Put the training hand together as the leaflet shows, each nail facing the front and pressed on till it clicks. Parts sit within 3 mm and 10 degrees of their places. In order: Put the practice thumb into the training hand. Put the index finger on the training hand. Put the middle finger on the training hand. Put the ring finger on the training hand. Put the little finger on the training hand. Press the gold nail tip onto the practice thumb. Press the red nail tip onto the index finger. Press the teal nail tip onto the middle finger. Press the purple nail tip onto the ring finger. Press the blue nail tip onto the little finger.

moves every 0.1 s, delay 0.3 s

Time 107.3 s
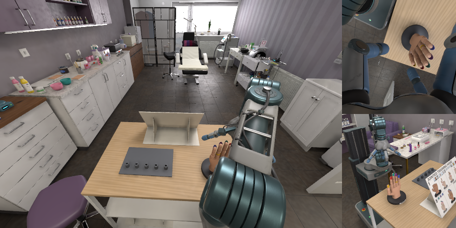C536 R564607333500600500544500590060t500460657i624500639m500539657r376500638e527558273

hold
hold
hold
hold
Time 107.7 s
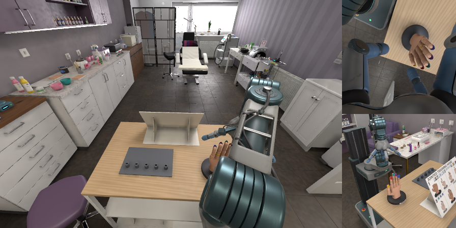C536 R564607333500600500544500590060t500460657i624500639m500539657r376500638e527558273

hold
hold
hold
hold
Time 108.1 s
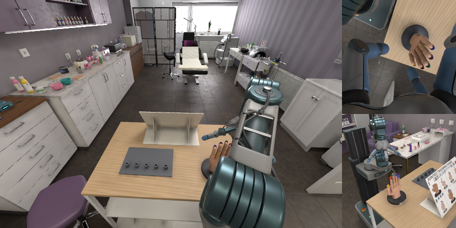C536 R564607333500600500544500590060t500460657i624500639m500539657r376500638e527558273

done
